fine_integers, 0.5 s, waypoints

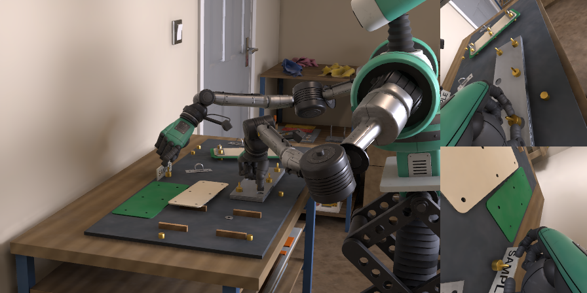R 681 4 46, 46 -1 -89, 1 100 0, 20, tips 17 22 107, 17 72 108, 6 43 74, -10 40 66, -21 39 60. L 382 107 34, 0 0 -100, -33 94 0, 5, tips 18 -32 106, 18 -60 108, 7 -44 63, -10 -41 57, -22 -41 51. Base. Camera -4 1742 600, 28 -92 -26, -96 -29 1
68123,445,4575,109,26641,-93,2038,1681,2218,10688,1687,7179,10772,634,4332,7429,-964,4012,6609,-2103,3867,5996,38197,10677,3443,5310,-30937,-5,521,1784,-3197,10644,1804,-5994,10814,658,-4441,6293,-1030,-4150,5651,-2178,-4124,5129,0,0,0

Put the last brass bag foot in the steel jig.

68256,343,4424,146,26566,-76,2044,1680,2140,10657,1671,7190,10753,635,4333,7439,-968,4022,6540,-2079,3859,5999,38184,10587,3407,5432,-30997,18,0,1792,-3589,10400,1934,-5244,10458,659,-4439,6284,-1035,-4247,5601,-2152,-4164,5080,7,7,2
